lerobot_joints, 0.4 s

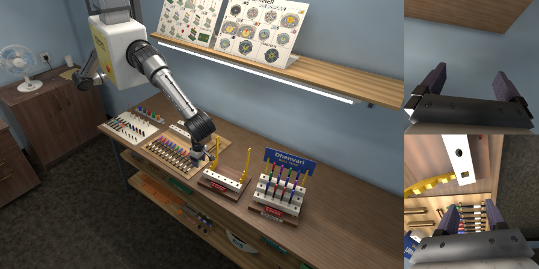R joints 16 66 -83 108 31 -47 -47, 200 -373 127, 0 0 -100, -92 -38 0, 54. L joints -42 17 19 133 12 -50 18, 271 409 305, 69 19 -70, -27 96 0, 94. Torso joints 655. Base. Camera -344 -1259 1171, 42 65 -63, 84 -55 -1
{"right_j1.pos": 15.8, "right_j2.pos": 66.2, "right_j3.pos": -83.1, "right_j4.pos": 107.8, "right_j5.pos": 30.7, "right_j6.pos": -47.1, "right_j7.pos": -47.4, "right_grip.pos": 57, "left_j1.pos": -41.7, "left_j2.pos": 16.8, "left_j3.pos": 19.0, "left_j4.pos": 132.9, "left_j5.pos": 12.1, "left_j6.pos": -50.1, "left_j7.pos": 17.9, "left_grip.pos": 100, "t1.pos": 655.4, "forward.pos": 0.0, "left.pos": 0.0, "turn_left.pos": 0.0}

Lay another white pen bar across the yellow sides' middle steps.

{"right_j1.pos": 12.9, "right_j2.pos": 56.4, "right_j3.pos": -82.2, "right_j4.pos": 112.7, "right_j5.pos": 22.8, "right_j6.pos": -59.6, "right_j7.pos": -37.0, "right_grip.pos": 57, "left_j1.pos": -41.7, "left_j2.pos": 16.9, "left_j3.pos": 19.0, "left_j4.pos": 132.9, "left_j5.pos": 12.2, "left_j6.pos": -50.1, "left_j7.pos": 17.9, "left_grip.pos": 100, "t1.pos": 655.4, "forward.pos": 0.0, "left.pos": 0.0, "turn_left.pos": 0.0}
